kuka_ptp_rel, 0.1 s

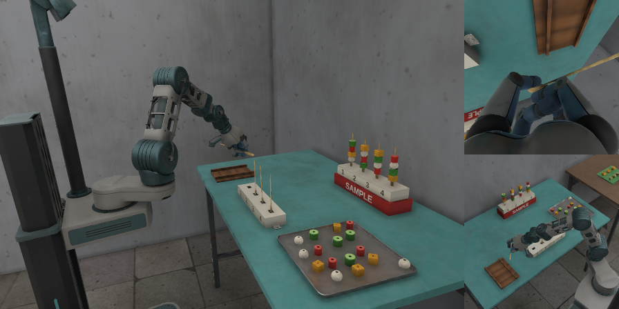R joints 32 -72 22 108 15 13 4, 652 191 153, 59 19 -78, 68 41 61, 7, tips 0 -14 157, -13 0 133, 0 12 159, 23 0 98. Torso joints 573. Base. Camera 51 -1087 574, 37 88 -29, 91 -40 -6

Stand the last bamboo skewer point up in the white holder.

PTP_REL {A1 0.40, A2 -1.09, A3 -0.63, A4 2.01, A5 1.74, A6 -1.69, A7 7.61}
GRIP(0.0)
